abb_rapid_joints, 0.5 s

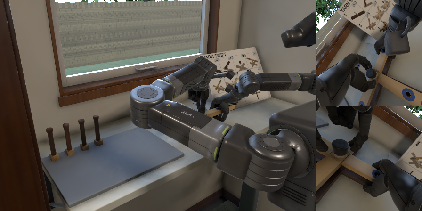R joints 99 45 -89 111 62 -66 69, 539 -117 899, -1 18 -98, 99 10 0, 30, tips 15 23 124, 22 68 125, 4 69 125, -12 68 121, -27 65 109. L joints 107 25 -84 98 75 -71 44, 528 -10 980, -1 0 -100, -84 55 1, 41, tips 15 -19 124, 24 -75 125, 6 -75 125, -10 -40 65, -21 -39 58. Torso joints 204. Base. Camera -246 672 1406, 79 -48 -37, -52 -85 -1
T_ROB_R: MoveAbsJ [98.6,45.5,-89.1,110.6,61.6,-65.7,68.9], vmax, fine, tool0;
T_ROB_R: g_MoveTo 30.0;
T_ROB_R: Set_thumb [14.9,23.3,124.2];
T_ROB_R: Set_index [21.7,68.0,125.5];
T_ROB_R: Set_middle [3.9,68.5,125.1];
T_ROB_R: Set_ring [-12.5,68.3,121.2];
T_ROB_R: Set_little [-27.3,64.9,109.2];
T_ROB_L: MoveAbsJ [106.7,24.7,-83.9,98.1,75.1,-71.0,43.6], vmax, fine, tool0;
T_ROB_L: g_MoveTo 40.6;
T_ROB_L: Set_thumb [15.4,-19.1,124.2];
T_ROB_L: Set_index [23.7,-74.8,125.0];
T_ROB_L: Set_middle [6.4,-74.6,125.0];
T_ROB_L: Set_ring [-9.9,-40.2,64.6];
T_ROB_L: Set_little [-21.4,-39.2,58.4];
Set_torso [204.3];
Set_base [0.0,0.0,0.0];

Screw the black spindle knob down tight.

T_ROB_R: MoveAbsJ [98.5,45.5,-89.1,110.6,61.5,-65.6,68.9], vmax, fine, tool0;
T_ROB_R: g_MoveTo 15.2;
T_ROB_R: Set_thumb [17.3,57.2,112.2];
T_ROB_R: Set_index [20.6,47.2,118.5];
T_ROB_R: Set_middle [4.9,59.4,121.4];
T_ROB_R: Set_ring [-12.1,64.1,120.0];
T_ROB_R: Set_little [-27.2,65.1,109.1];
T_ROB_L: MoveAbsJ [112.7,6.9,-90.7,87.9,70.1,-104.6,107.1], vmax, fine, tool0;
T_ROB_L: g_MoveTo 38.6;
T_ROB_L: Set_thumb [15.4,-21.1,124.2];
T_ROB_L: Set_index [23.8,-74.3,125.0];
T_ROB_L: Set_middle [6.3,-72.7,125.0];
T_ROB_L: Set_ring [-9.9,-40.4,65.2];
T_ROB_L: Set_little [-21.5,-39.3,59.6];
Set_base [-0.1,0.1,0.0];
